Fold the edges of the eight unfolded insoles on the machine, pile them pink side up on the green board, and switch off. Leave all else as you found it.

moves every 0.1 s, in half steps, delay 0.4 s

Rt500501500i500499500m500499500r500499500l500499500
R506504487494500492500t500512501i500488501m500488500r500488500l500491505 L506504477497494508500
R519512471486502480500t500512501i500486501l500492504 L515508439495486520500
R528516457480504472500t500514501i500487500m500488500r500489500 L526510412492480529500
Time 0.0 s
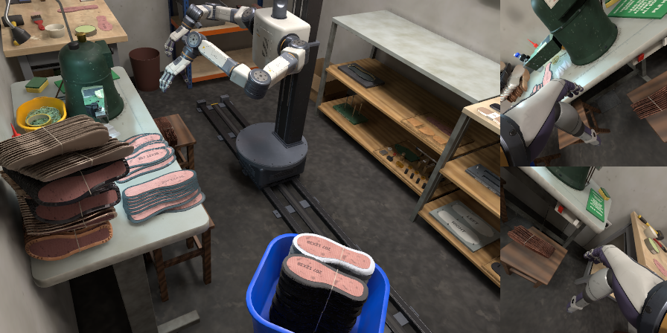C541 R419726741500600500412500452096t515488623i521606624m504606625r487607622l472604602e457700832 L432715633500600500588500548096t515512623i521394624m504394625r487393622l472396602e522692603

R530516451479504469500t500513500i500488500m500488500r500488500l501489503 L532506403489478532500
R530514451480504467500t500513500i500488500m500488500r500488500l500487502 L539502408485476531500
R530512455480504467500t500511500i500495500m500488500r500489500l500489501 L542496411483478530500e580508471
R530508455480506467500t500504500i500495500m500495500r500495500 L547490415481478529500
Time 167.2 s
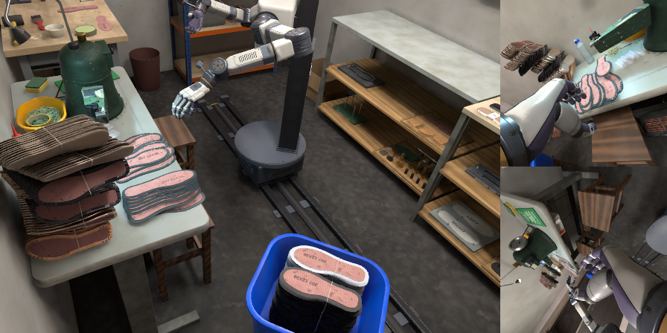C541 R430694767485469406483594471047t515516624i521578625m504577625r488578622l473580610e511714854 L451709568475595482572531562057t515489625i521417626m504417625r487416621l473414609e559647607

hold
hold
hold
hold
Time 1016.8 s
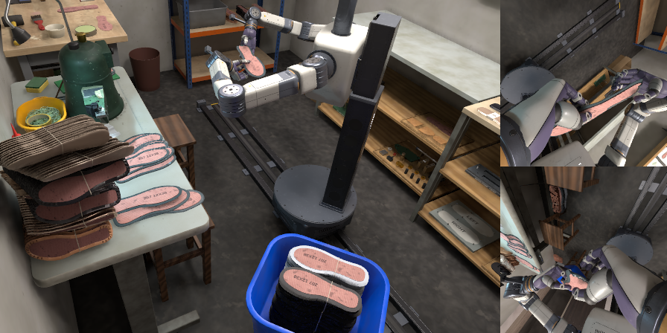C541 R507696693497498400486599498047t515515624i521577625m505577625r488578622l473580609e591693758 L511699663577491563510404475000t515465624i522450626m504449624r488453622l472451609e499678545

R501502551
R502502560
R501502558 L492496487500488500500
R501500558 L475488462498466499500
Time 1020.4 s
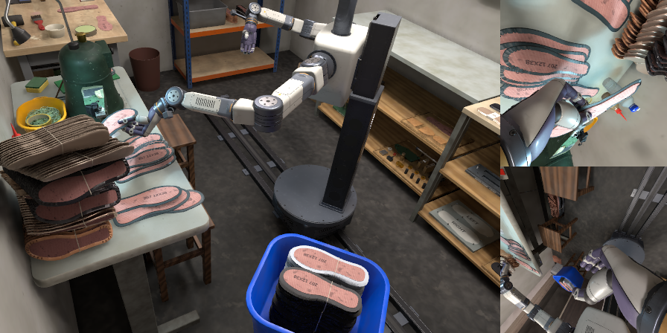C541 R507696710497498400486599499047t515515624i521577625m505577625r488578622l473580609e594691760 L402698523401496487502401516000t516465624i522450626m504449624r487454621l472451609e526668513

hold
hold
hold
hold
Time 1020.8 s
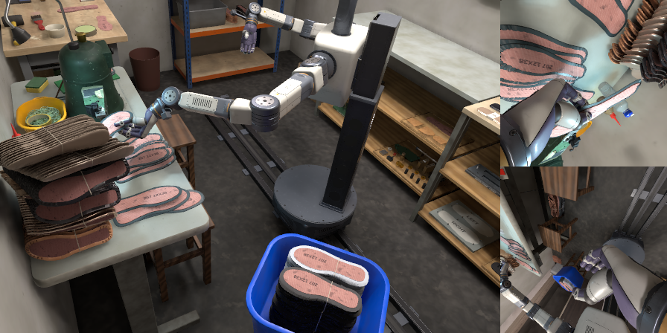C541 R507696710497498400486599498047t515515624i521577625m505577625r488578622l473580609e594691760 L402698522401496486501401516000t516465624i522450626m504449624r487454621l472451609e526669513

hold
hold
hold
hold
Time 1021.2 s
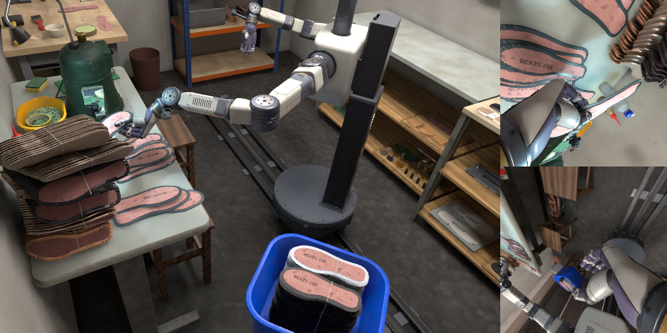C541 R507696710497498400486599498047t515515624i521577625m505577625r488579622l473580609e594691760 L402698522401497486501401516000t516465624i522450626m504449624r487454621l472451609e526669513

hold
L476500490502498501500t500488496i498511495
L452500481503496503500e461504527
L436502476503494503500e453504537
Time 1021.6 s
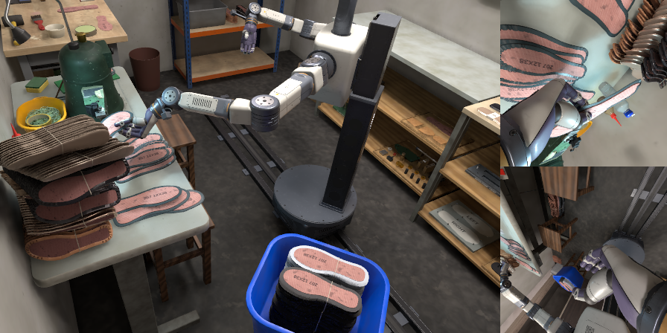C541 R507696710497498400486599498047t515515624i521577625m505577625r488579622l473580609e594691760 L402698522401497486501401516000t516465624i522450626m504449624r487454621l472451609e526669513

L437502474503494503500
L441500475504492501500
L443500476504490501500
L450500485502488501500
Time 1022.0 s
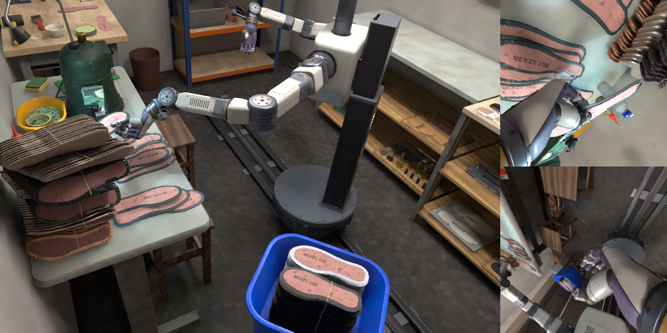C541 R507696710497498400486599499047t515515624i521577625m505577625r488578622l473580609e594691760 L396698520401496484502401514000t515465624i521450625m504449624r487453621l472451609e520669517

L461500491499484502500
L468500495499482502500
L473500497500484500500
L484500509500486500500
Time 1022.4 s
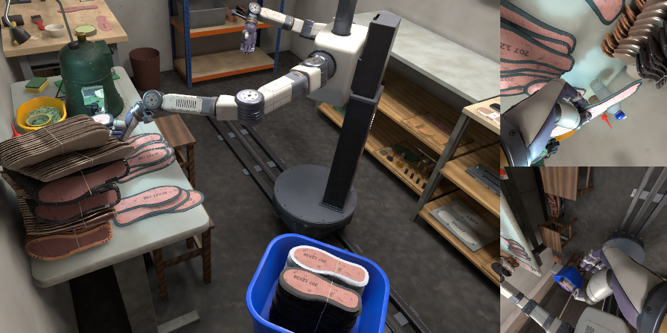C541 R507696710497498400486599499047t515515624i521577625m505577625r488578622l473580609e594691760 L384698515403495478502401512000t515465624i521450625m504449624r487453621l472451609e510671528

L495502521500486500500
L501506522500490500500
L503508516500494500500
L503508510500496500500
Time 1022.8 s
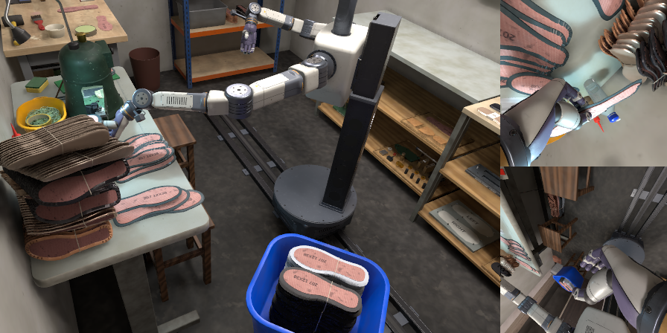C541 R507696710497498400486599499047t515515624i521577625m505577625r488578622l473580609e594691760 L378698513405495468501401513000t515465624i521450625m504449624r487453621l472451609e503672537

L503504510500496500500
L502502513500494500500
L502500518500492500500
L504500520500490500500
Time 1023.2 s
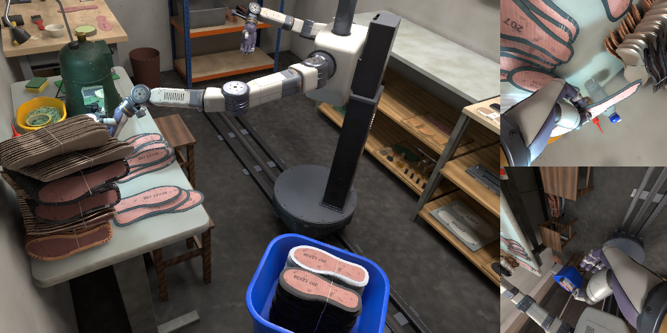C541 R507696710497498400486599498047t515515624i521577625m505577625r488578622l473580609e594691760 L378699517408495462501401513000t515465624i521450625m504449624r487453621l472451609e502672539

L504500520500490500500
L504500520500490500500
L504498518500490500500
L507498515
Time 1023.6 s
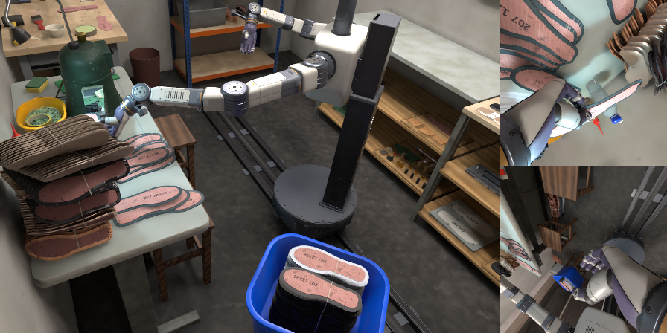C541 R507696710497498400486599498047t515515624i521577625m505577625r488578622l473580609e594691760 L379700519409495458500401513000t515465624i521450625m504449624r487453621l472451609e501672540

L511500510
L518500504500494500500
L519500500500492500500
L518500498
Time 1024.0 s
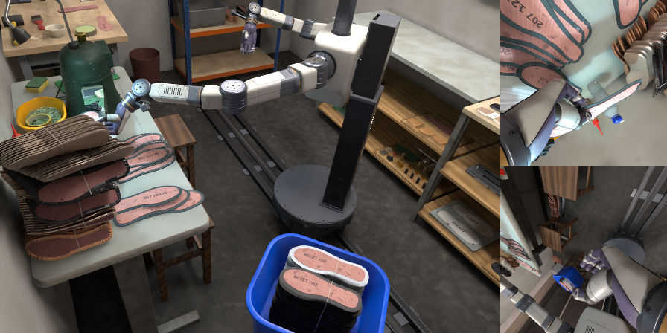C541 R507696710497498400486599498047t515515624i521577625m505577625r488578622l473580609e594691760 L379700523412495452499401513000t515465624i521450625m504449624r487453621l472451609e500672542

L513500494500502500500
L505500491500514500500
R500500500 L500500489500524500500
L494500492500530500500
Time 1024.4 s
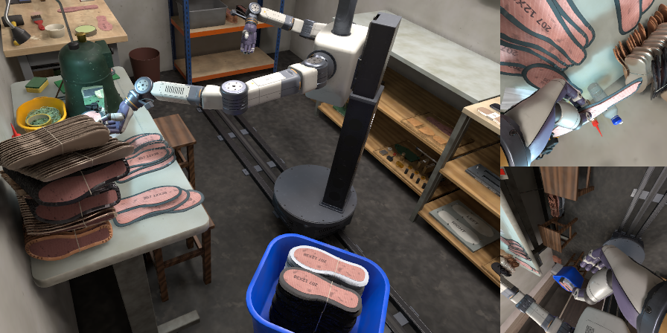C541 R507696710497498400486599498047t515515624i521577625m505577625r488578622l473580609e594691760 L382700524414495449499401512000t515465624i521450625m504449624r487453621l472451609e501672541

L492500493500530500500
L491500495500530500500
L493500495500530500500
L497498497500526500500
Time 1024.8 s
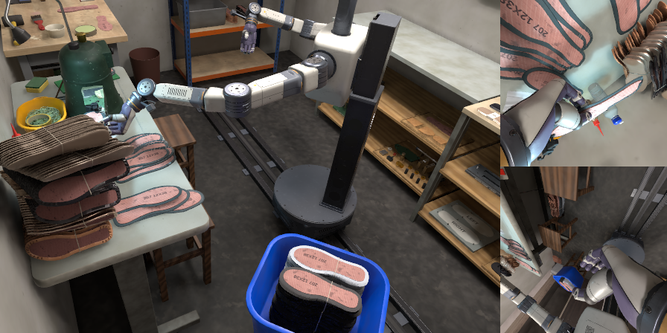C541 R507696710497498400486599498047t515515624i521577625m505577625r488578622l473580609e594691760 L383700523409495458500401513000t515465624i521450625m504449624r487454621l472451609e505672534

L500498500500522500500
L504500506500518500500
L507500509500514500500
L510500508500512500500
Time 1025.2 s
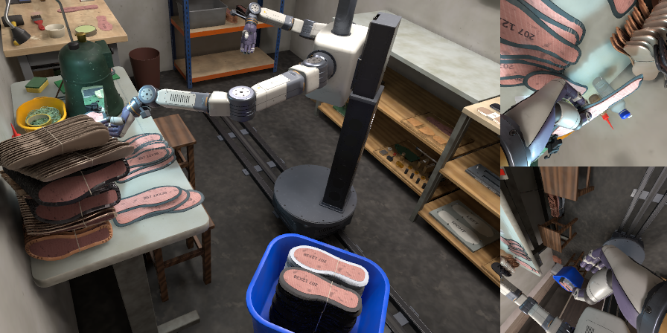C541 R507696710497498400486599498047t515515624i521577625m505577625r488578622l473580609e594691760 L381700522403495477502401512000t515465624i521451625m504449624r487454621l472451609e508672529

L509500510500512500500
L509500510500510500500
L512500513500508500500
L511498517500508500500
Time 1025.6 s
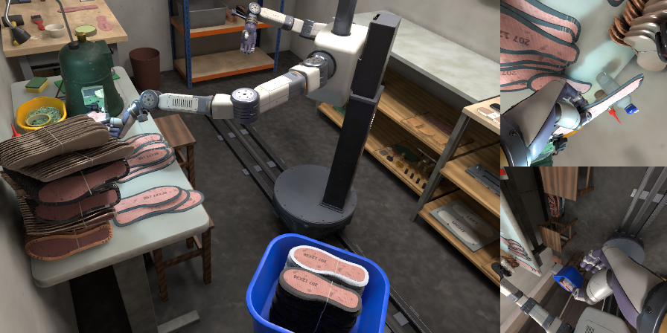C541 R507696710497498400486599498047t515515624i521577625m505577625r488578622l473580609e594691760 L382700523401495487504401512000t515465624i521451625m504449624r487454621l472451609e510672527

L508498520500510500500
L505498523500512500500
L504500525499514502500
L502500526499516502500t497487496r501502500
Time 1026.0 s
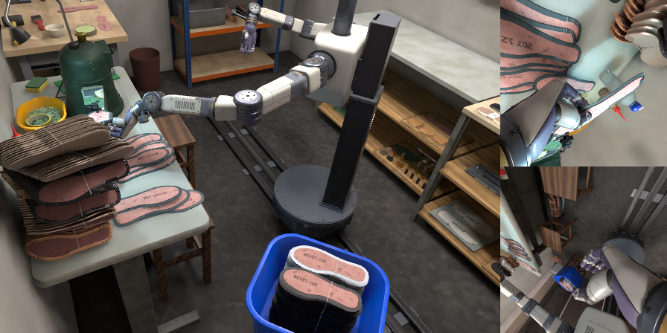C541 R507696710497498400486599499047t515515624i521577625m505577625r488578622l473580609e594691760 L385700525400495494504401511000t516465624i521451625m504449624r487454621l472451609e514671523

L502500526500518500500
L498498525500518500500
L496498524500516500500t494488496i498511496
L495498521500514500500
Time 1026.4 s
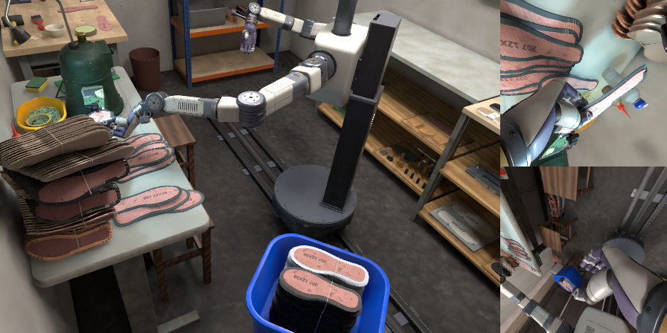C541 R507696710497498400486599499047t515515624i521577625m505577625r488578622l473580609e593691760 L386700527400495500505401511000t519465624i522450625m504449624r487454621l472451609e515671522

L495498520500516500500
L493500519500516500500
L493500519500516500500t493488496i500510496r500503498
L493500521500516500500
